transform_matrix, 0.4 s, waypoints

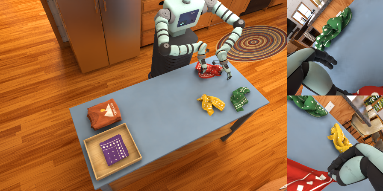R 500 -85 949, 0 1 -100, 98 -18 -1, 0, tips 13 39 101, 17 45 104, 4 46 104. L 575 132 858, 12 3 -99, -97 -20 -13, 65, tips 12 0 105, 18 -78 105, 3 -78 105. Base. Camera 1203 -996 2098, -50 27 -82, 45 89 3
right matrix: 0.178 0.984 -0.005 0.500 0.984 -0.178 0.008 -0.085 0.007 -0.006 -1.000 0.949; gripper: 0.000; thumb: 0.013 0.039 0.101; index: 0.017 0.045 0.104; middle: 0.004 0.046 0.104
left matrix: 0.199 -0.972 0.122 0.575 -0.980 -0.197 0.028 0.132 -0.003 -0.125 -0.992 0.858; gripper: 0.065; thumb: 0.012 0.000 0.105; index: 0.018 -0.078 0.105; middle: 0.003 -0.078 0.105
base: 0.000 0.000 0.000

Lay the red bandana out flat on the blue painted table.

right matrix: 0.178 0.984 -0.009 0.500 0.984 -0.178 0.000 -0.085 -0.001 -0.009 -1.000 0.949; thumb: 0.015 0.049 0.097; index: 0.017 0.036 0.100; middle: 0.003 0.043 0.103
left matrix: 0.185 -0.976 0.117 0.576 -0.983 -0.184 0.023 0.132 -0.001 -0.119 -0.993 0.856; thumb: 0.012 -0.001 0.105
